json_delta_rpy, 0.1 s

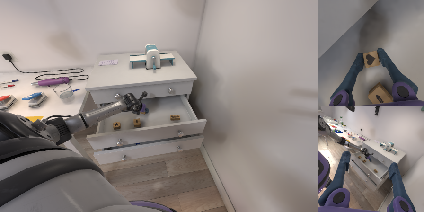R 437 -107 1113, 5 99 -15, 100 -6 -4, 100. L 542 472 658, 57 15 -80, 26 -97 0, 33. Camera 108 48 1242, 60 42 -68, 57 -82 0

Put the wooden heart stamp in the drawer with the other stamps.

{"left": {"grip": 0.24}}
